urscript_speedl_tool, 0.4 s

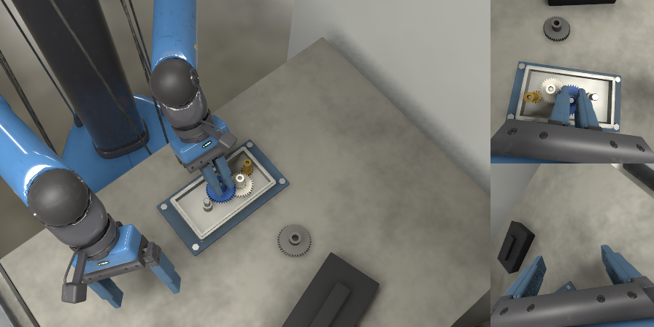R -158 858 164, 39 84 -38, -92 36 -15, 94. L -44 922 368, 31 85 -43, -81 -1 -59, 15. Base. Camera 981, 0 91 41, 100 0 0

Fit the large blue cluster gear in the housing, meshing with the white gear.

speedl(in_tool([0.000, 0.000, 0.000, 0.00, 0.00, 0.00]), a=5) # right
rq_move(0) # right
speedl(in_tool([0.000, 0.000, 0.000, 0.00, 0.00, 0.00]), a=5) # left
rq_move(175) # left
set_base([0.000, 0.000, 0.000])
